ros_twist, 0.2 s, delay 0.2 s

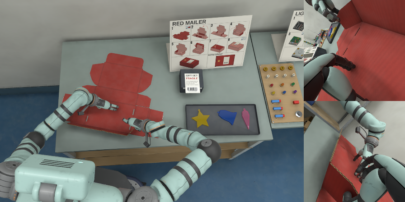R 421 -78 62, 8 27 -96, 29 91 28, 30, tips 13 10 91, 13 69 92, 5 37 62. L 506 74 14, 21 -1 -98, -3 100 -2, 81, tips 14 7 103, 18 -84 106, 3 -90 105. Base. Camera 66 -250 1395, 35 7 -93, 20 -98 1

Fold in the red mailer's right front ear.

right_twist: {linear: {x: -0.039, y: 0.139, z: 0.001}, angular: {x: 0.02, y: 0.04, z: 0.73}}
right_gripper: {position: 0.030}
right_thumb: {thumb_x: 0.000, thumb_y: 0.000, thumb_z: 0.000}
right_index: {index_x: 0.000, index_y: 0.000, index_z: 0.000}
right_middle: {middle_x: 0.000, middle_y: 0.000, middle_z: 0.000}
left_twist: {linear: {x: 0.000, y: 0.002, z: 0.000}, angular: {x: 0.00, y: 0.00, z: 0.00}}
left_gripper: {position: 0.066}
left_thumb: {thumb_x: 0.000, thumb_y: 0.000, thumb_z: 0.000}
left_index: {index_x: 0.000, index_y: 0.000, index_z: 0.000}
left_middle: {middle_x: 0.000, middle_y: 0.000, middle_z: 0.000}
cmd_vel: {linear: {x: 0.000, y: 0.000}, angular: {z: 0.00}}
